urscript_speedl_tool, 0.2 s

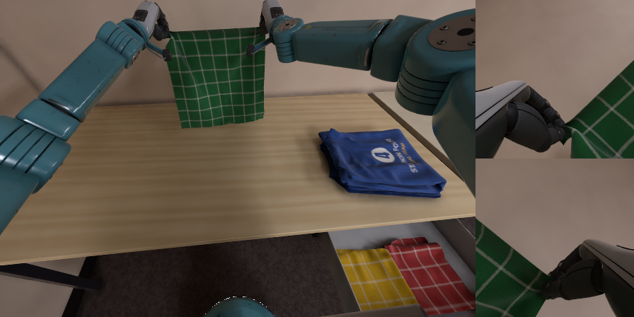R 83 159 689, -8 58 81, -5 -82 57, 0, tips 18 42 126, 22 51 126, 7 43 123. L -224 160 661, 7 57 82, -4 82 -57, 0, tips 13 -42 123, 19 -54 125, 4 -53 124. Base. Head -6 49. Camera 1331, 0 75 66, 100 0 0

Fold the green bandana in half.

speedl(in_tool([-0.006, -0.091, 0.072, 0.00, 0.00, 0.00]), a=5) # right
rq_move(255) # right
set_thumb([0.000, 0.000, 0.000]) # right
set_index([0.000, 0.000, 0.000]) # right
set_middle([0.000, 0.000, 0.000]) # right
speedl(in_tool([-0.001, 0.093, 0.068, 0.00, 0.00, 0.00]), a=5) # left
rq_move(255) # left
set_thumb([0.000, 0.000, 0.000]) # left
set_index([0.000, 0.000, 0.000]) # left
set_middle([0.000, 0.000, 0.000]) # left
set_base([0.000, 0.000, 0.00])
set_head([0.00, 0.00])
